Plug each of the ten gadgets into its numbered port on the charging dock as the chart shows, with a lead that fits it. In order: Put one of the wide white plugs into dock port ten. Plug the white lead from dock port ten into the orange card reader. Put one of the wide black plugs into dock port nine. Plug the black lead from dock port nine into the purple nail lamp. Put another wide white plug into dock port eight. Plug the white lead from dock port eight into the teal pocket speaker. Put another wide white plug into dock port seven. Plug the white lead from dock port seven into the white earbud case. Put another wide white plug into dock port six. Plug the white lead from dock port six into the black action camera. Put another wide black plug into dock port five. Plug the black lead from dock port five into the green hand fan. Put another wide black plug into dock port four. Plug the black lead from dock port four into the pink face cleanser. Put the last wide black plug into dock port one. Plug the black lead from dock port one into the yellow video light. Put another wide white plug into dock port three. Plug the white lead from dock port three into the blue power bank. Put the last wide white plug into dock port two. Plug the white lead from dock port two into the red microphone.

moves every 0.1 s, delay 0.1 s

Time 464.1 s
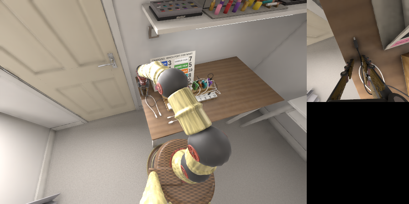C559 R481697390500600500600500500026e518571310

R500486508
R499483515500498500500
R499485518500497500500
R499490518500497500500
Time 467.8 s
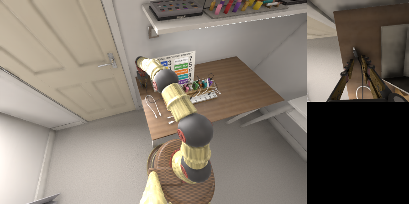C559 R477697413500600499598500522026e515585324

R501500500
hold
hold
hold
R500498500500500500515
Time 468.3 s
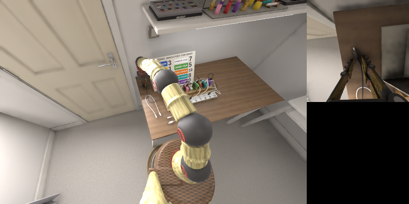C559 R477697414500600500598500522026e515586325

R501496500
R501496499
R501496498
R500497500
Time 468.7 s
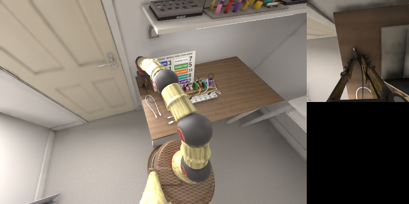C559 R477697414500600499598500522027e515585325

R500498503
R500499505
R499499506
R499499506
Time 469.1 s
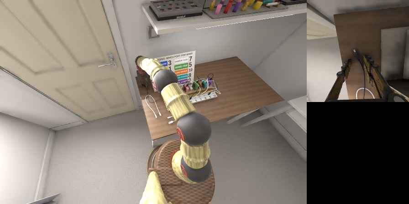C559 R477697416500600499598500522042e515586326

R499498504
R501498501
R501498499
R501498499
hold
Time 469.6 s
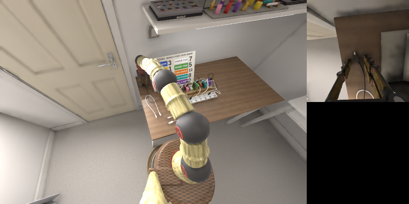C559 R476697417500600500598500522042e514588327

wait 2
R501499498501500500460
R501499497501500500460
R501498498500500500460
hold
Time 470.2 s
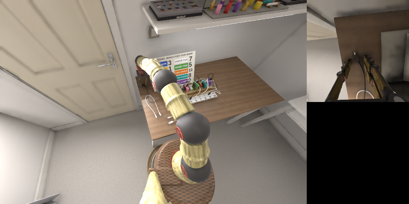C559 R476697417500600500598500522041e514587327

R501498500500500500464
hold
R501498498
hold
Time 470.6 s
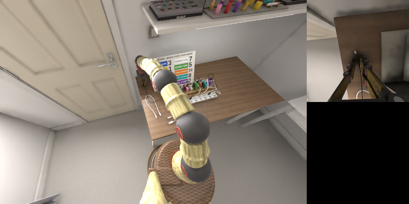C559 R476697417500600500598500522011e514588327

hold
hold
hold
hold
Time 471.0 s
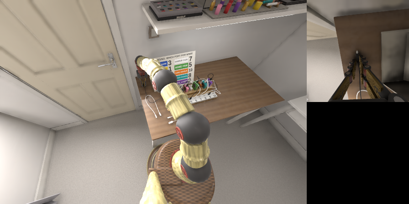C559 R476697417500600500598500522010e514588327

R501497499
R501495499
R500492497500501500500
R499485491500503500500
